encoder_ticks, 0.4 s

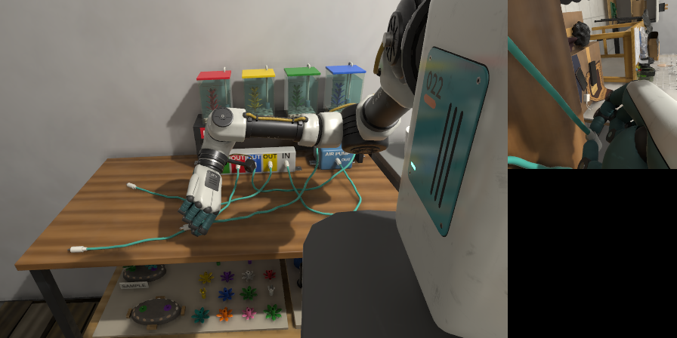R joints -1 51 108 97 -76 -120, 408 -293 33, 56 27 -78, -47 88 -3, 2, tips 18 34 106, 19 58 107, 6 44 66, -10 42 59, -21 41 53. Torso joints 337. Base. Camera 172 208 466, 15 -87 -48, -99 -15 -4
2042,2628,3277,3146,1189,678,2,18,34,106,19,58,107,6,44,66,-10,42,59,-21,41,53,337,0,0,2048

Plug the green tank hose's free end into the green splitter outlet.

1984,2712,3341,3047,1287,892,0,19,43,102,20,48,103,6,45,63,-10,43,56,-22,42,51,337,0,0,2048
